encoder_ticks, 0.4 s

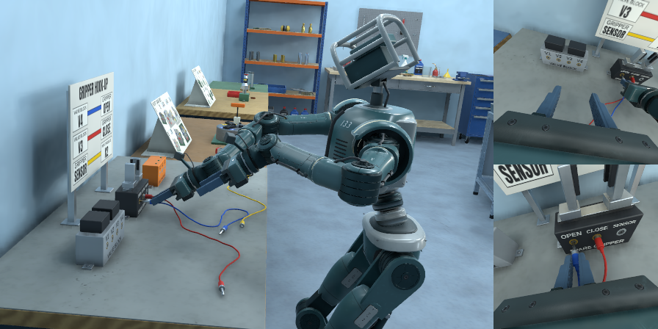R joints 87 -6 -112 56 -141 56 91, 681 63 53, 83 0 -56, 0 -100 1, 12. L joints 88 74 -87 129 -138 62 66, 514 287 176, 82 -1 -57, -1 -100 0, 54. Torso joints 372. Base. Camera 387 1661 608, 1 -97 -25, -100 -3 7
3043,1975,770,2690,441,2687,3088,12,3055,2891,1062,3514,482,2759,2798,54,372,0,0,2048

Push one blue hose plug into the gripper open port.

3037,1964,773,2654,446,2670,3070,0,3054,2891,1062,3513,482,2758,2797,54,373,0,0,2048
